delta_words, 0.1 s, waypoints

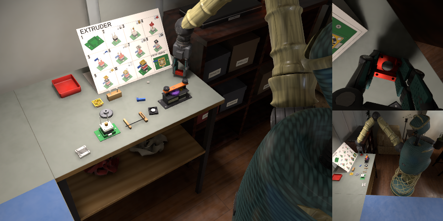R 93 857 1210, -2 100 1, 93 2 -36, 41. Base. Camera 895, 2 68 73, 100 -2 0

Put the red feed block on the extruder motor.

R left 4 up 51 near 5 tipaway 0 close 10 B500500500
